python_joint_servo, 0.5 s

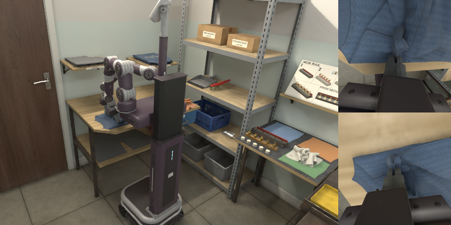R joints -34 70 0 68 -4 43 41, 499 93 850, 3 -4 -100, -7 -100 4, 3. L joints -3 6 74 93 68 19 -68, 308 107 849, -1 -31 -95, -7 -95 31, 4. Torso joints 749. Base. Camera -1162 990 1744, 65 -63 -43, -68 -74 6
right.servo_j([-0.592, 1.219, -0.002, 1.178, -0.072, 0.745, 0.715])
right.gripper.move(0.003)
left.servo_j([-0.055, 0.098, 1.287, 1.618, 1.188, 0.339, -1.182])
left.gripper.move(0.004)
torso.move(0.749)
base.move(0.000, 0.000, 0.000)

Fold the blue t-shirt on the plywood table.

right.servo_j([-0.589, 1.252, -0.015, 1.133, -0.070, 0.768, 0.709])
right.gripper.move(0.000)
left.servo_j([0.052, 0.128, 1.279, 1.613, 1.114, 0.354, -1.222])
left.gripper.move(0.006)
